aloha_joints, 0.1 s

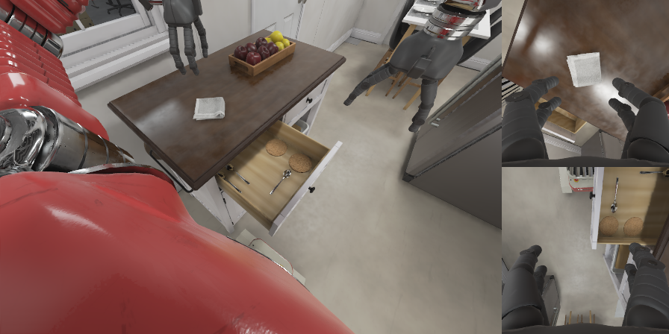R joints 105 11 -87 76 100 -98 -24, 544 1 1061, 0 0 -100, 0 100 0, 126, tips 18 -74 147, 18 74 147, -18 74 147, -18 -74 147. L joints 107 83 -81 106 -83 110 56, 400 491 1080, 0 1 -100, 85 53 1, 80, tips 18 48 147, 18 -48 147, -18 -47 146, -18 48 147. Torso joints 411. Camera 92 43 1321, 42 33 -84, 62 -79 0
[1.862, 1.448, -1.411, 1.853, -1.441, 1.925, 0.983, 0.63, 0.018, 0.048, 0.147, 0.018, -0.048, 0.147, -0.018, -0.047, 0.146, -0.018, 0.048, 0.147, 1.840, 0.198, -1.520, 1.332, 1.741, -1.704, -0.420, 1.00, 0.018, -0.074, 0.147, 0.018, 0.074, 0.147, -0.018, 0.074, 0.147, -0.018, -0.074, 0.147, 0.411]

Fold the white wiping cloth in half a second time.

done
